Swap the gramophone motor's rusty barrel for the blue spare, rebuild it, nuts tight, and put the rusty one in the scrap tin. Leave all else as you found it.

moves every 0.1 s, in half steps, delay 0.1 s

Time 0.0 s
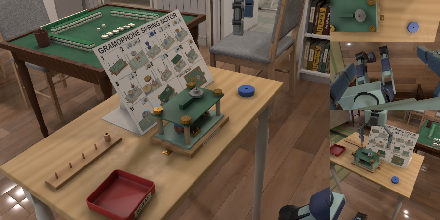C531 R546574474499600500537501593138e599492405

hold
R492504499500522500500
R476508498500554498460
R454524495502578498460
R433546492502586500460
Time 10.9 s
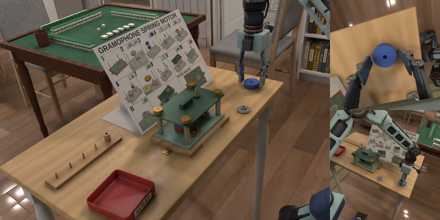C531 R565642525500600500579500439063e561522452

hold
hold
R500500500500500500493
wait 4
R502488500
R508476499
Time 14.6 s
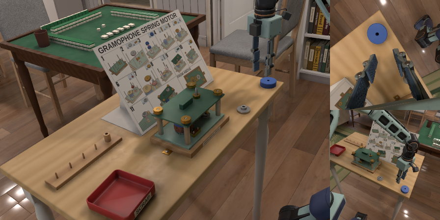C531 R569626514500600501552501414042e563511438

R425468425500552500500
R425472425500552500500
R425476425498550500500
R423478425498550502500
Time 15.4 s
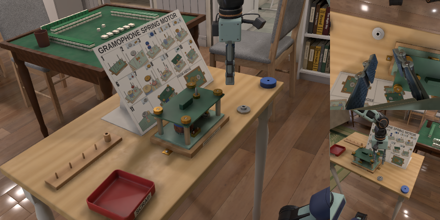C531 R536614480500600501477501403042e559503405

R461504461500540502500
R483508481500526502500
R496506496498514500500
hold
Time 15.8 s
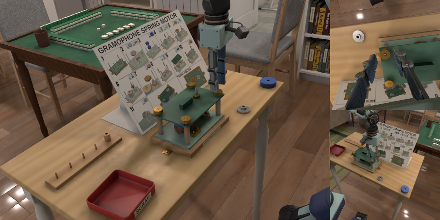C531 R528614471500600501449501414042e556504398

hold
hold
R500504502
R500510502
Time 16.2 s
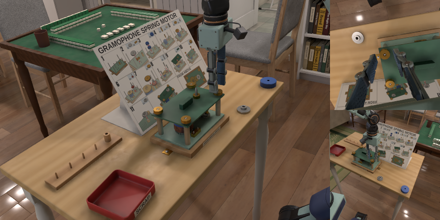C531 R527614471500600500448500415042e555505398

R502514502
R500516500
R500516500
R500516500
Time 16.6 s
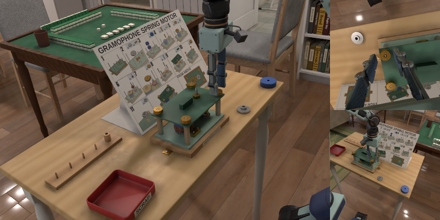C531 R527617471500600500448500415042e554505399

R500510500
hold
hold
R500500500500500500474
hold
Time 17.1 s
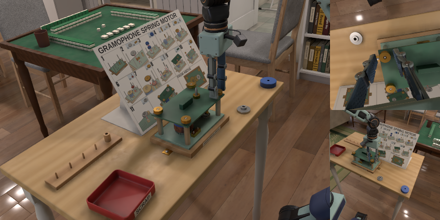C531 R527619471500600500448500415042e553506399

hold
hold
hold
hold
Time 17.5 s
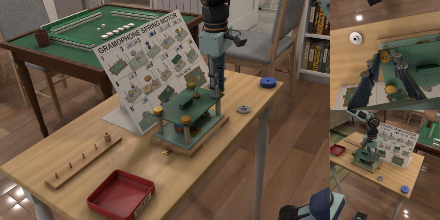C531 R527619471500600500448500415026e553506399

hold
hold
R500500500500452500500
R500500500500402500500
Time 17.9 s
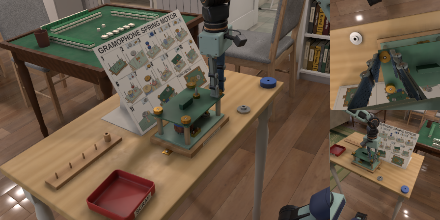C531 R527619471500600500448500415025e553506399

R500500500498382500500
R500500500498380500500
R500502500498380500500
R500502500498380498500
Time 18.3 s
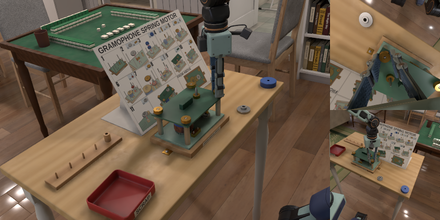C531 R527619471500600501526500403025e561502405

R500502502498380498500
R500502502498380498500
R500502502498382498500e513496517
R500502502498380498500
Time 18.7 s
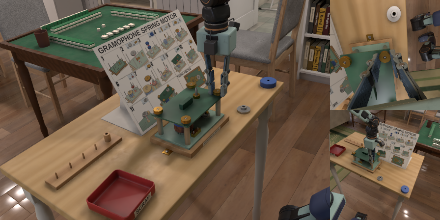C531 R527619471500600501592500460025e566500410

R500502502498380498500
R498502502498382498500
R498502502498380498500
R498502500500380498500
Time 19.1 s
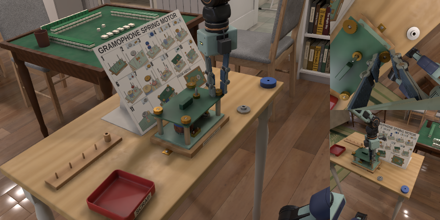C531 R528619471500600500589500546025e570499413

R498502500500382500500
R498502500500380500500
R498502500500380498500
R498502500498378498500
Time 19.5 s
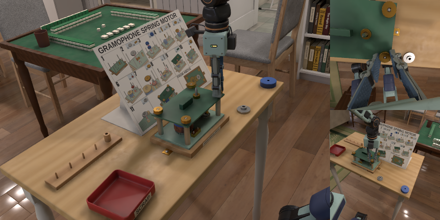C531 R528619471500600500519500598025e573498416

R498504500498378498500
R498504498498382500500e504500506
R498504498498380500500
R498504498498380500500
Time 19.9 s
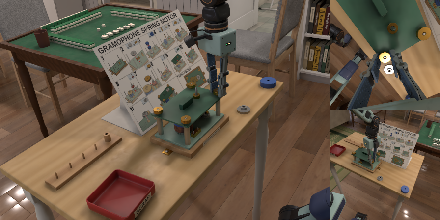C531 R528619472500600501435500576025e575498418

R498504498498380500500
R498504498498380498500
R498504498498380498500
R498504498498388498511
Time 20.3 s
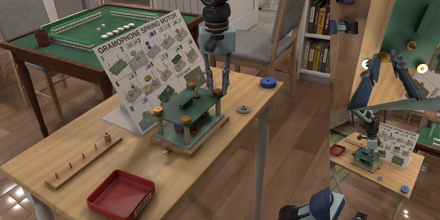C531 R528619472500600501400500496025e578498420

R498504498498430500500
R498504498498482500500
R500500498500544500500
R502500500500594500500
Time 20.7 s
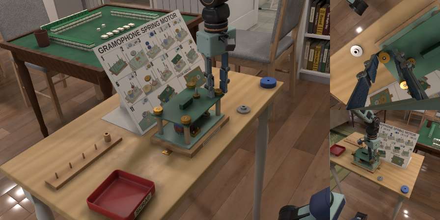C531 R527619471500600500416500446037e579498422

R500500500500618500500
R500500500500622500500
R500500500502620500500
R500500500502620500500
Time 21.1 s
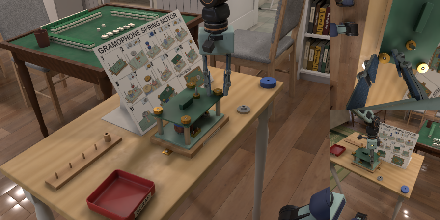C531 R527619471500600500402500522037e577498420

R500500500500622500500
R500500500500620500500
R500500500502620500500
R500500500502620500500
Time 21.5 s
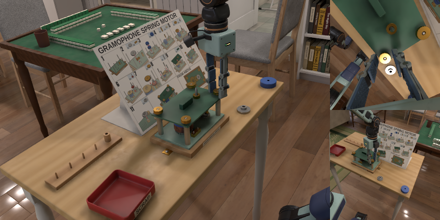C531 R527619471500600500456500590037e575498418

R500500500500620502500e485502483
R500500500500618502500
R500500500502618500500
R500500500502620500500
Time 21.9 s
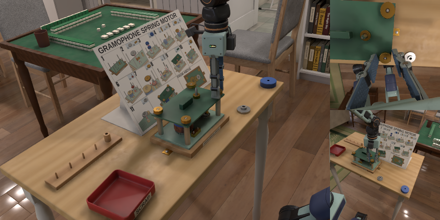C531 R527619471500600500543500590037e572499415

R500500500500618500500
R502500500500620502500
R500500502502620500500
R500500500502620500500
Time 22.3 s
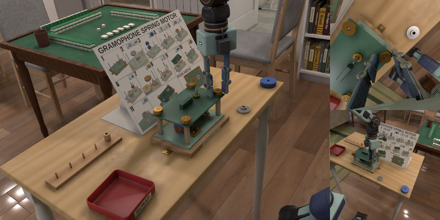C531 R527619471500600500597500523037e569499412

R500500500502618502500
R502498500502620502500
R500498500500622500500
R498500500500620500500
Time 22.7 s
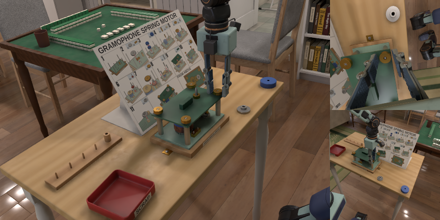C531 R528619471500600501578500437037e565500408

R500500500502620502500e468514472
R500500500502610502481
R500500500500570500500
R500500502500520500500
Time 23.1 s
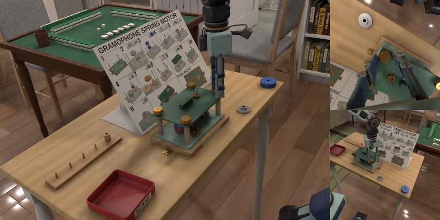C531 R527619471500600500502500400035e558503403

R500500500500454500500
R500500500500404500500
R500500500500382498500
R500502500500380498500
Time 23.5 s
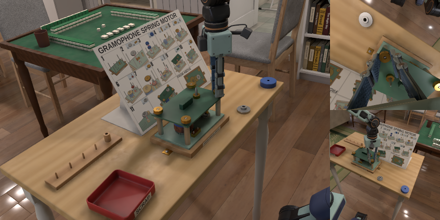C531 R527619471500600500525500403026e560502405

R500502500498380500500
R500502502498382500500
R500502502498380498500
R500502502498380498500
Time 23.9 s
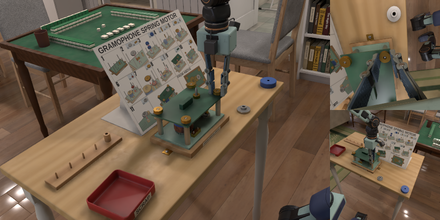C531 R527619471500600501591501460026e567500410

R498502502498380498500
R498502500498382498500
R498502500500380498500
R498502500500380498500
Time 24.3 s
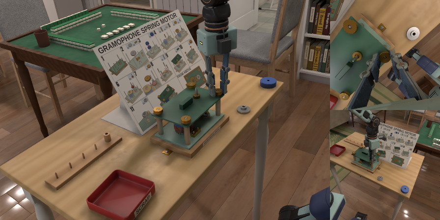C531 R528619471500600500588500547026e570499413

R498502500500380500500
R498502500498380500500
R498502500498380498500e503500508
R498502500498380498500
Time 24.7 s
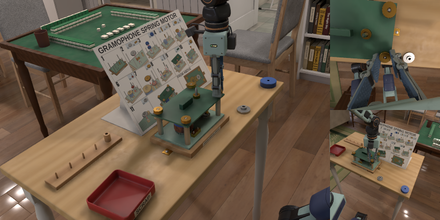C531 R528619471500600500519500598025e574498416

R498502500498380500500
R498502500498380500500
R498502498498378500500
R498502498498380500500
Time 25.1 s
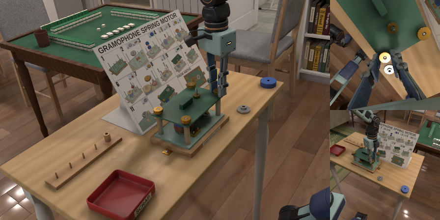C531 R528619472500600500434500575025e575498418

R498502498498380500500
R498502498498380500500
R498502498498380500500
R498502498498388498511
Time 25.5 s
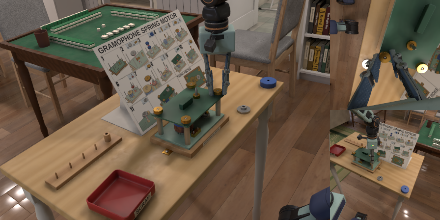C531 R528618472500600501400500496025e578498421

R498504498498430498500
R500502500500474500500
hold
hold
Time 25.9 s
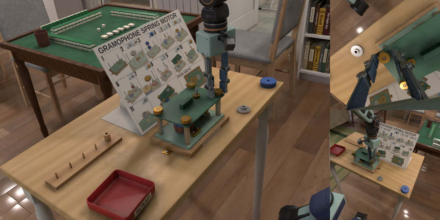C531 R527619471500600500417500444037e579498422

hold
R500500500500550500500
R500500500500600500500
R500500500500618500500
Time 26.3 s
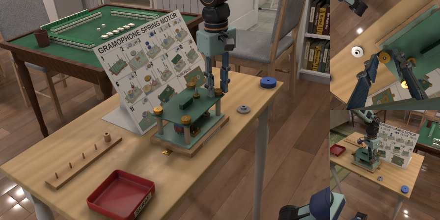C531 R527619471500600500410500457037e579498422

R500500500500618500500
R500500500502620500500
R500500500502620500500
R500500500502620500500
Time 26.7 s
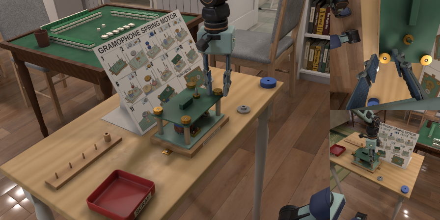C531 R527619471500600500410500543037e577498420

R500500500500620500500e485502485
R500500500500620502500
R500500500502620500500
R500500500502618500500
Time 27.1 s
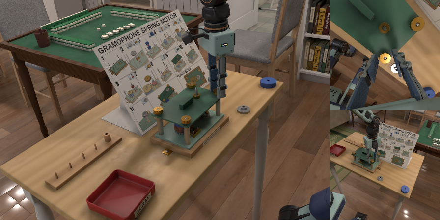C531 R527619471500600500478500598037e574498417

R500500500502620500500
R500500500500620500500
R500500500500622502500
R500500500502620502500
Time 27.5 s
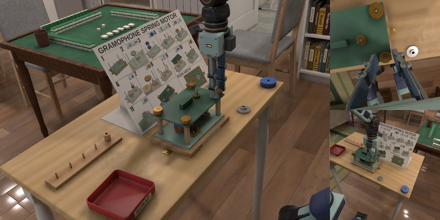C531 R527619471500600500562500578037e571499415

R500500500502618500500
R500500500500620500500
R500500502500620502500e477506482
R500500500502620502500
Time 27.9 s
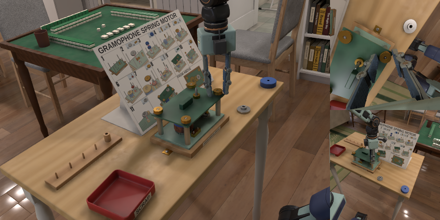C531 R527619471500600500600500500037e568499412

R500500498502620500500
R502500500500620500500
R500498502500618500500
R500500500502620500500
